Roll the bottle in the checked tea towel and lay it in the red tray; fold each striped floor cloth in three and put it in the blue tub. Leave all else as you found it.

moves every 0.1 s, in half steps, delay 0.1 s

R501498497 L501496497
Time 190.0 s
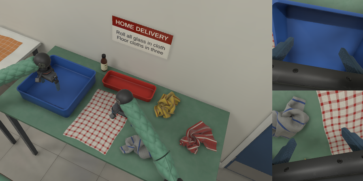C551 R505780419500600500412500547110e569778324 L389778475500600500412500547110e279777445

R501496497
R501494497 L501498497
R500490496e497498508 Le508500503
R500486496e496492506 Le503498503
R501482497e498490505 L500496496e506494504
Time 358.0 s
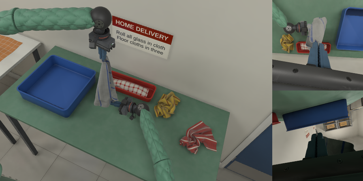C551 R484794459411526538461500408002e560774315 L476685445500600500416500554003e351651441

R512490482497500493500 L490506497499512498500
R520486475496500491500 L487510494499516498500
R527482466495500487500 L484516493500524500500
R533480459494500485500e526458479 L484522491500528500500e501524514
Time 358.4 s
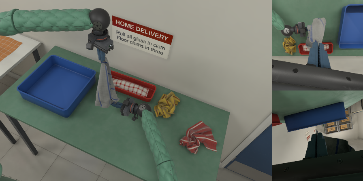C551 R488792455413531537461500408002e563771311 L475687445501600500422501562003e349653442

R539478452492500484500 L482526492500532500500
R540476450491500482500 L477526492500536500500
R540476448492500480500 L477530492500538500500
R542474449492500480500e524450469 L477532492500538500500
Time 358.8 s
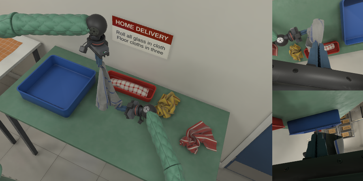C551 R497788445417544535460499408002e570760303 L471694443500600500440500580003e346657445

R539476450490500480500e521450472 L477528492500536500500
R539474450490502480500e519454471 L477530490500536500500
R534474450490500480500e516458474 L477530490500536500500
R534474450493500481500 L477530490500538500500
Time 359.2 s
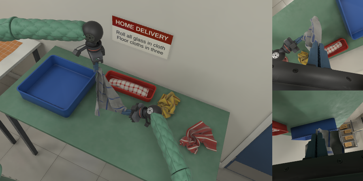C551 R505783434425558533459499409002e575749294 L467701442500600500464500593003e342663448

R531476453491500482500 L477530492500538500500e494530513
R533474453490502480500 L477532492500538500500
R529472454490500480500 L477530490500536500500
R527474453490500480500 L475532491500536500500
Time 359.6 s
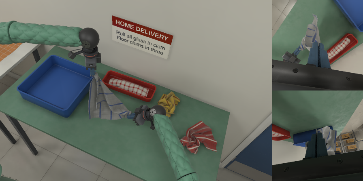C551 R513778424434569529458499409002e578739285 L463708440500600500491500600003e338669450

R524474456490500480500 L477532490500536500500
R522474457492502480500 L477532490500538500500
R520474458493502481500 L477534490500538500500e491532510
R521472460491500482500e505472490 L477532490500536500500e490528508
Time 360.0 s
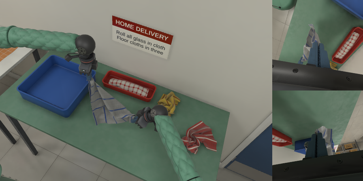C551 R518773415445580525457499410002e580733279 L459716438500600500519500598003e334675452

R518472459490500480500e503470492 L477532490500536500500e493532509
R518474459490500480500 L477532490500536500500e491534510
R516472459491502482500 L475534491500538500500e488532509
R516472459491502482500 L474534489500538500500
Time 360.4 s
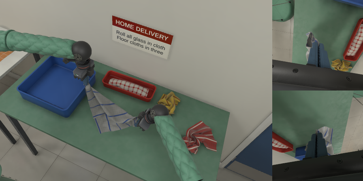C551 R523768406457588520457499410002e581726274 L454723436500600500545500590003e330681453

R516472459490502480500 L474536489500536500500
R514472460491500482500 L476534488500536500500
R513472463491500482500 L477534490500538500500
R513472463491500482500 L477534490500536500500
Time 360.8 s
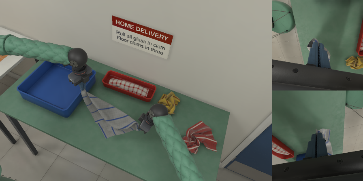C551 R527763397469594514455499410002e581721269 L450731434500600500568500574003e325687455

R512472461492502480500 L474536489500536500500
R511470461492502480500 L474538489500538500500e489530504
R507470463490500480500 L474536489500538500500e486526503
R507470463490500480500 L473538487500538500500
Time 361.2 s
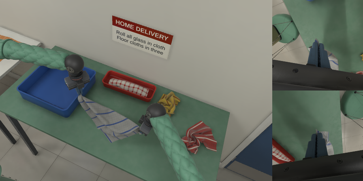C551 R530757389483598508454500411002e581718266 L445740432500600500585500552003e321693456

R504472466491502482500 L476534488500534500500
R504474471492502486500 L479530491500530500500
R501478476493500488500 L482524492500526500500
R501482480496500489500 L484518493500520500500
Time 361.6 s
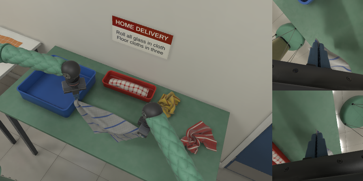C551 R531752382495600502454500411002e581714265 L440747430500600500595500530003e317698456

R499486487497500493500 L488512496500514500500
R497490493498500494500 L492506497500508500500
R497494497 L494502496
hold
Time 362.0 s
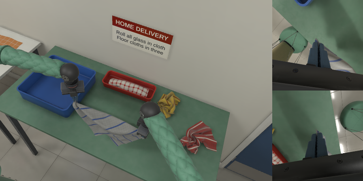C551 R532750380500600500454500411002e581713265 L439750429500600500598500521003e315700456

L497498499
hold
hold
hold
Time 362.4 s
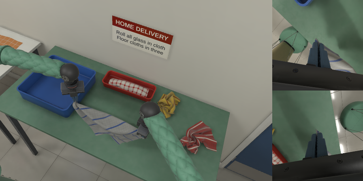C551 R532750380500600500454500411002e581713265 L439750429500600500598500521003e315700456

hold
hold
hold
hold
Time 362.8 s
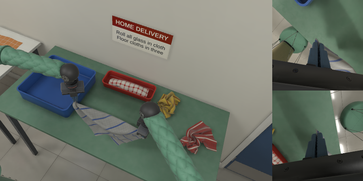C551 R532750380500600500454500411002e581713265 L439750429500600500598500521003e315700456

hold
hold
hold
hold
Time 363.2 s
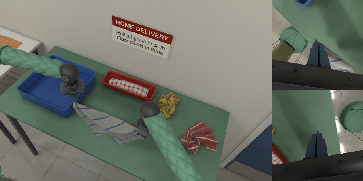C551 R532750380500600500454500411002e581713265 L439750429500600500598500521003e315700456

hold
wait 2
R497502497 L497502499
R497510497 L496510500
R499522498e499504509 L496524500
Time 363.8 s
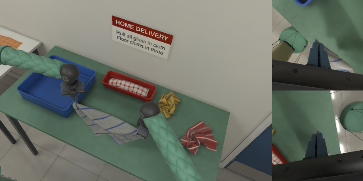C551 R532751380500600500454500411002e581713265 L439751429500600500598500521003e315701456

R500532500 L494534502
R503540501 L495542504e501522504
R503546501 L495546504e501524504
R503544503 L498544505e506528504
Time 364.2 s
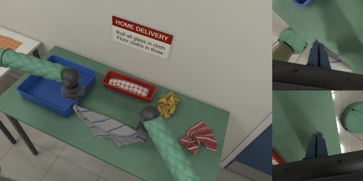C551 R533759380500600500454500411002e581715264 L438759430500600500598500522003e315704456

R501544504 L500544506e506526504
R504538511 L503540514
R507538519 L507540519
R510536526 L512536525
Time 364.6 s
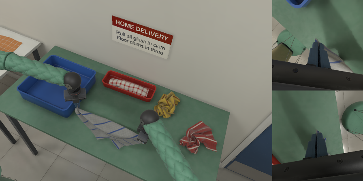C551 R534769382500600500454500411002e581718265 L439769433500600500598500521003e315709457

R512536532 L514536531
R513534533 L513534533
R515534533 L513536533
R514530531e498512537 L514532531
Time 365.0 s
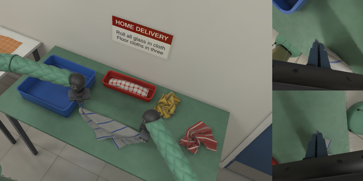C551 R538777389500600500454500411002e581721270 L443777439500600500598500521003e318713457

R514532531e498510537 L514532531
R514530531e496512540 L514532531
R512532532e496516540 L514532531
R513530533 L515530533
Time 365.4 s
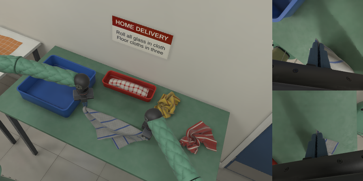C551 R541785396500600500454500411002e581723275 L447785446500600500598500521003e321717458

R515530533 L513532533
R515528533 L515530533
R515528533 L515528533e527518502
R515528533 L515528533e527516502
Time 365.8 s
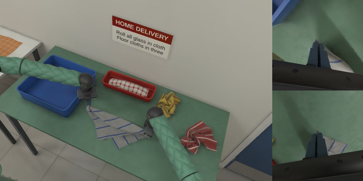C551 R545792404500600500454500411002e580726281 L451792454500600500598500521003e324721458

R515528533 L515528533e527516502
R515530533500502500500 L515530533
R516528535 L516528535
R513528533 L515530533
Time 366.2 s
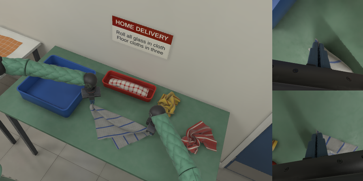C551 R549799411500600500453500412002e579729288 L455799461500600500598500521003e328724459

R515528533 L515530533
R515526533e489516543 L515528533
R515528533e488514546 L515528533
R516528535e487516548 L516526535
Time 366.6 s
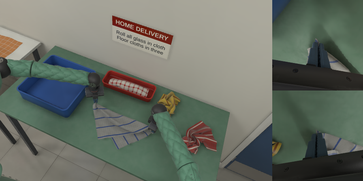C551 R553806419500600500453500412002e578732294 L459806469500600500598500521003e333727459

R516528535 L516528535
R516526535 L516528535
R514524535 L515528533
R514522531 L514524531
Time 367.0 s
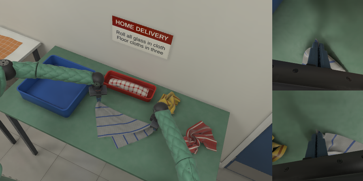C551 R557813426500600500453500412002e576734301 L463813476500600500598500521003e338731459

R512520525 L513520527
R508512516 L507512519
R503506512 L502506510
L500500504
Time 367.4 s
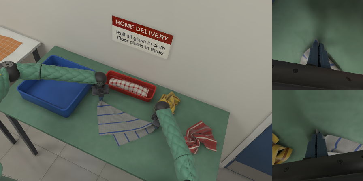C551 R560817431500600500453500412002e574737306 L465817482500600500598500521003e343734458

Le519502499
hold
hold
hold
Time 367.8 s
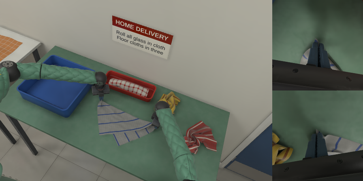C551 R560818432500600500453500412002e574737307 L465817482500600500598500521003e343733458

hold
hold
L499498498
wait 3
R497498499500500500518
R497500499500500500538
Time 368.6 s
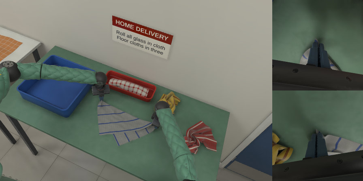C551 R560818432500600500453500412002e574737307 L466818482500600500598500521003e343733458

R497498499
R497494499
R497492499
hold
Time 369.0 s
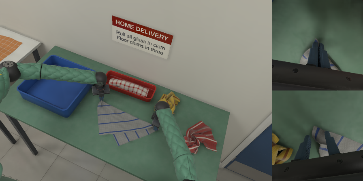C551 R560818432500600500453500412040e574738307 L466818482500600500598500521003e343733458

hold
hold
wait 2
R497478497500502500500e495494519
R494460496500506500500
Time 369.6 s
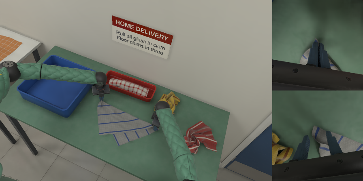C551 R560818432500600500453500412040e574737307 L466818482500600500598500521003e343733458

R491442493502510499500
R486438491500512500500
R481454490500516500500
R471480488500520500500
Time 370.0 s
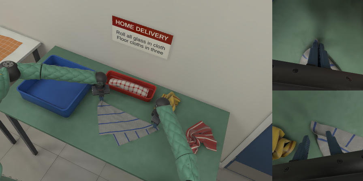C551 R558806431500600501446500416040e575733305 L466818482500600500598500521003e343733458

R456496487500522500500 L498498501
R442498489500524500500e494506517
R425498489498526501500e491504527
R411496488498526501500
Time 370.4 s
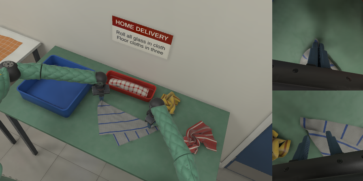C551 R548805428500600501433500426040e575733304 L466818482500600500598500521003e344733458

R402498487500524500500
R394500488500526500500
R392502489500526500500
R386502489500524500500e480516549
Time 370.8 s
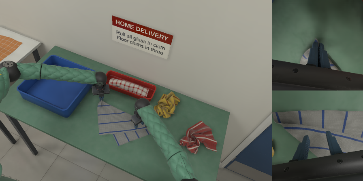C551 R527806426500600500420500440040e574734308 L466818482500600500598500522003e344733458

R388502488500524500500e479512551
R392500489500526500500
R398502486498526501500
R407502487499524503500
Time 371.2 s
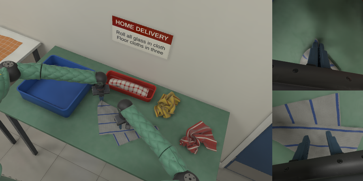C551 R504807424501600500410501457040e571736316 L466818482500600500598500521003e344733458

R418506487501522502500
R424512487500520500500
R430522487500516500500e477522539
R432532486500514500500
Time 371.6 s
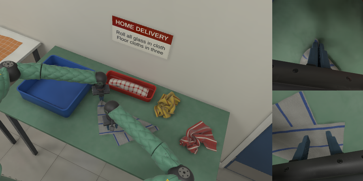C551 R487809421500600500404500472040e567741323 L466818482500600500598500521003e344733458

R443536486500514500500
R457536489500512500500
R476530494500508500500
R490524495
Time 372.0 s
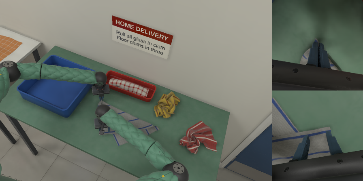C551 R476817419500600500402500481040e563746329 L466818482500600500598500521003e344733458

R499520496
R501514497
R500510500
R500506500
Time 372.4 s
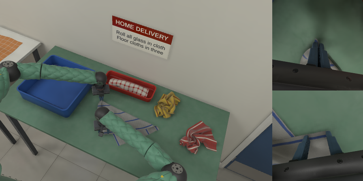C551 R476822419500600500402500482040e562749329 L466818482500600500598500521003e344733458

hold
hold
R500502500500500500494
R502502499
R504502499500500500493
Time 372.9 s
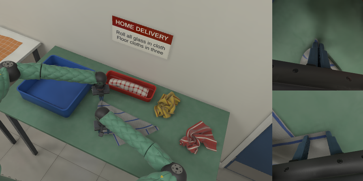C551 R476822419500600500402500481040e562749329 L466818482500600500598500521003e344733458

hold
R504502499500500500493
hold
R504502499500500500493
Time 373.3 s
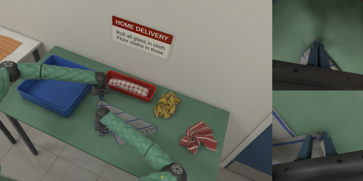C551 R477822419500600500402500481026e563749329 L466818482500600500598500521003e344733458

hold
R502502499500500500493
R504502499
R504502499500500500496
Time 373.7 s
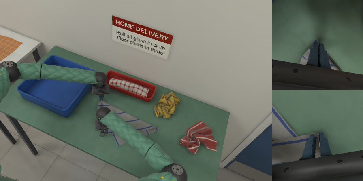C551 R477822420500600500402500482012e563749328 L466818482500600500598500521003e344733458

hold
R502502499500500500497
hold
R501502497
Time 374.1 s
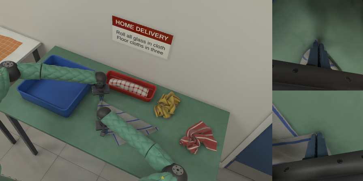C551 R478822420500600500402500482002e563749328 L466818482500600500598500521003e344733458

hold
R499502498499500498497
hold
R499502498500500500500
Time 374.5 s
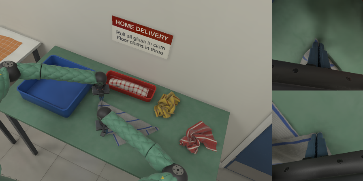C551 R478822420500600500402500482002e563749328 L466818482500600500598500521003e344733458

R499502498500500500504
L499496498
R499496498 L499492498
R499490496500498500500 L499486498
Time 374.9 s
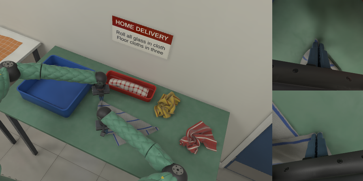C551 R478822420500600500402500482002e563749328 L466818482500600500598500521003e344733458

R499476496500496500500e500488506 L499474496500498500500
R498460494500494500500e502482506 L498462494500496500500
R497442493500492500500e504474505 L497448493500494500500
R496434491500490500500e504470505 L497440493500492500500
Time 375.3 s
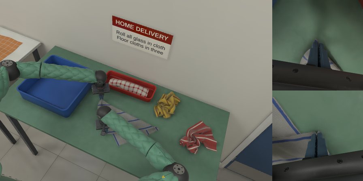C551 R478818419500600500402500479002e564746328 L466813482500600500597500523003e343731458

R498426490500488500500 L496432489500490500500
R500422489500488500500 L494428485500490500500
R502420488500486500500 L494430485500490500500
R503422490500486500500 L495430483500488500500
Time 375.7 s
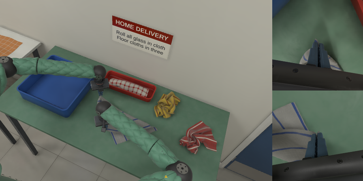C551 R478803417500600500404500471002e566738327 L465800480500600500595500530003e341725459

R506424487498484501500 L492428480500484500500e503470501
R509424484498480501500e507460495 L490428474500482500500
R514424482500480500500 L486430469500480500500
R519422482500480500500 L483428464500480500500
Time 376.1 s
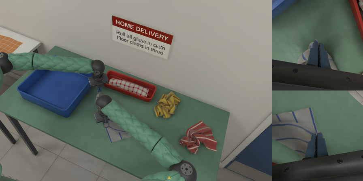C551 R480787415500600500408500460002e568730325 L464785476500600501592499540003e338717459

R522428479500480500500 L482430460498480501500
R525426477499478498500 L483430457498480501500
R527426476499478498500 L480430454500478500500e493474498
R527428476500480500500 L479432452500478500500e490468497
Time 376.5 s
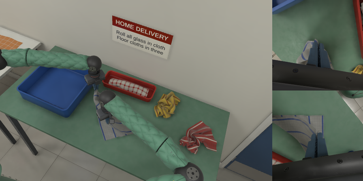C551 R485771411500600500416500446002e571722319 L460770467500600501584500553003e333711459

R527430475500480500500 L476434451498480501500
R525432475500480500500 L478434449498480501500
R524434478500480500500 L476434449500480500500
R520436479497480499500e505474485 L476438451500480500500
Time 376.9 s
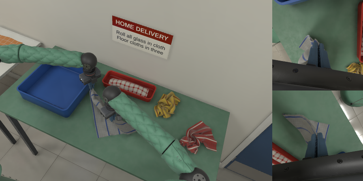C551 R491756406500600501425500434002e574716312 L456756457500600501575499566003e329704458

R517436478497480499500e505474485 L476438451497480499500
R515438479500482500500e503480486 L476438449498482501500
R513440480500484500500e502482488 L476442449500484500500
R512440480500484500500 L477442447500484500500
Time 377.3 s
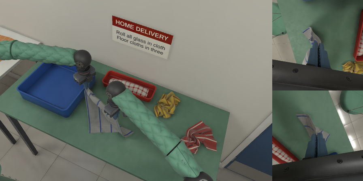C551 R495743401500600500435500424002e575710306 L451744447500600500565499576003e325697457

R512442480500484500500 L474444446498484501500e493472494
R510446481500484500500 L472446446498484501500
R510450481499486498500 L472448446500486500500
R506456483499488498500 L476456451500488500500
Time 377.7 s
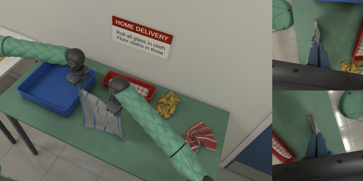C551 R498732397500600500445500417002e576705302 L446732436500600500555499583003e322690455

R504462488500488500500 L480464461498488501500
R503472490500490500500 L484472470498490501500
R502480493500494500500e500486496 L487480479
R500486494e497482499 L490486487500498500500
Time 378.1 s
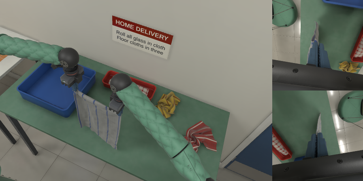C551 R500724394500600500452500412002e576703300 L442724427500600500548500588003e320685454

Re498488501 L494492491500498500500
L496496495
hold
hold
